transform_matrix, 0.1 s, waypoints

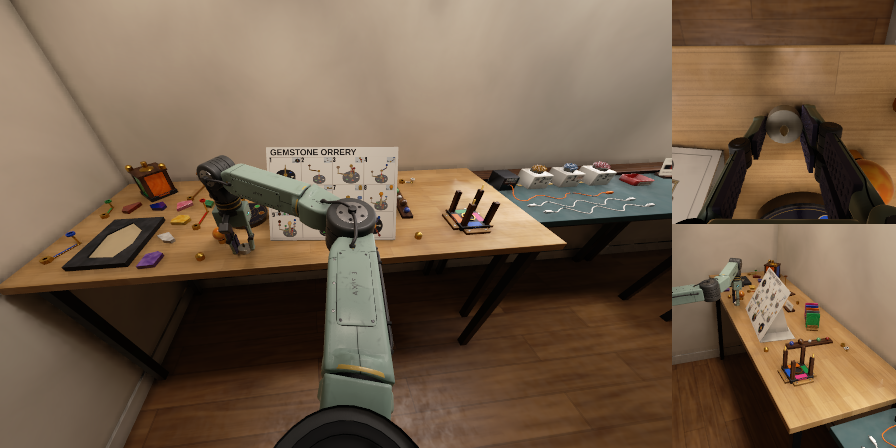R 721 349 25, 0 0 -100, -20 98 0, 36. Base. Camera 242 9 513, 78 8 -62, 10 -99 0
matrix: -0.981 -0.195 0.000 0.721 -0.195 0.981 0.000 0.349 0.000 0.000 -1.000 0.025; gripper: 0.036
base: 0.000 0.000 0.000

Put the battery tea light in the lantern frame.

matrix: -0.979 -0.202 -0.003 0.715 -0.202 0.979 0.000 0.338 0.002 0.001 -1.000 0.062; gripper: 0.032
